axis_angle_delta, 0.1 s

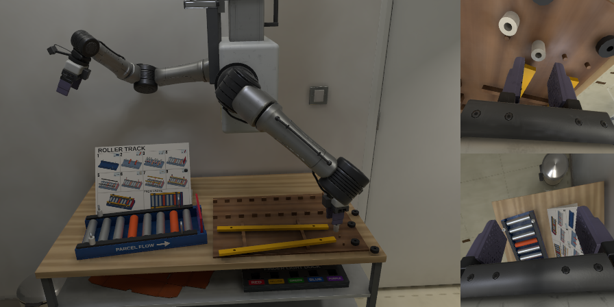R 635 -90 540, 50 0 -87, 0 -100 0, 94. L -313 98 66, 0 0 -100, -19 98 0, 34. Base. Camera 95 1270 810, -2 -93 -37, -100 4 -3

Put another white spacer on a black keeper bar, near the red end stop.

right position: 0.0 0.0 0.0
left position: -0.2 -0.1 0.0; rotation: 0.17 0.98 0.06 0.2
base: 0.0 0.0 0.0
